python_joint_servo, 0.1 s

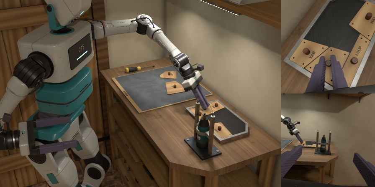R joints -39 10 72 129 -53 82 -60, 264 -365 248, 81 58 -7, 58 -81 -6, 128. L joints 90 43 -114 80 -106 38 36, 656 263 41, 52 -12 -85, -22 -98 0, 14. Torso joints 364. Camera 802 -1203 925, -27 83 -49, 95 30 -3
right.servo_j([-0.682, 0.178, 1.263, 2.244, -0.922, 1.436, -1.051])
right.gripper.move(0.128)
left.servo_j([1.565, 0.755, -1.985, 1.402, -1.853, 0.666, 0.633])
left.gripper.move(0.014)
torso.move(0.364)

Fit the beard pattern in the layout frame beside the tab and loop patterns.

left.gripper.move(0.040)
